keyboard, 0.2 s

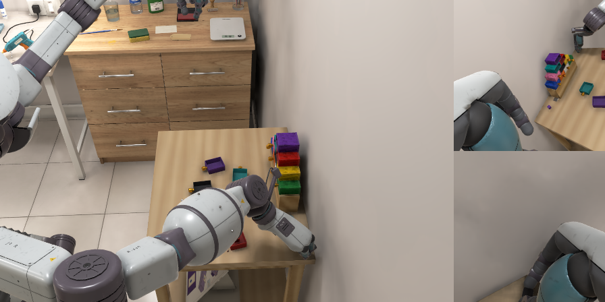R 197 1011 685, 28 92 26, 67 0 -75, 2, tips 21 42 152, 24 74 154, 9 54 86. L -119 625 1298, 0 100 0, -84 0 55, 12, tips 21 -36 153, 23 -81 155, 9 -54 93. Base. Camera 1834, 0 69 72, 100 1 0

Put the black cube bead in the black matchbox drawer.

R> a1 r9 w1 x2 index 0 -1 0 middle 0 0 -1 L> x1
